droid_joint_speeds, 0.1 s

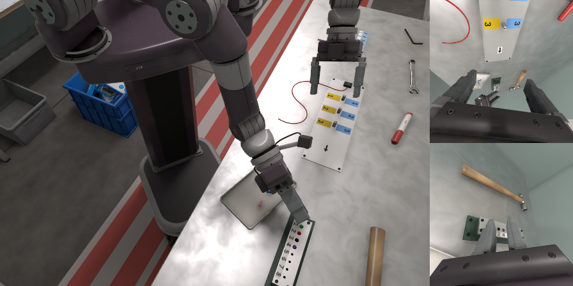R joints -42 52 48 64 40 -49 111, 537 103 91, 87 14 -48, 48 -46 74, 24. L joints 59 8 63 100 -97 -39 -20, 318 348 152, 56 -29 -78, 77 54 35, 94. Torso joints 788. Camera 674 -161 691, -52 25 -82, 44 90 -1

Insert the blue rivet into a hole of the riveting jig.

[0.03, -0.16, -0.36, 0.42, 0.05, 0.80, -1.66, 0.75, 0.00, 0.00, 0.00, 0.00, 0.00, 0.00, 0.00, 0.00, 0.000]
